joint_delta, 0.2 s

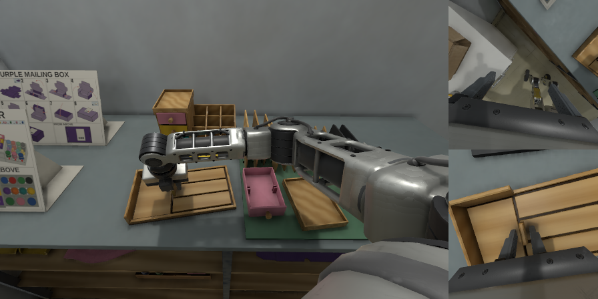R joints 65 21 -82 87 52 -86 85, 503 -78 880, 25 -9 -96, -34 -94 0, 26. L joints 104 67 -79 102 101 -112 38, 401 339 1158, 0 0 -100, 0 -100 0, 110. Torso joints 466. Base. Head -30 41. Camera 113 -42 1347, 65 -37 -66, -49 -87 0

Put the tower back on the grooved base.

R516508515535515465511500 B500500500
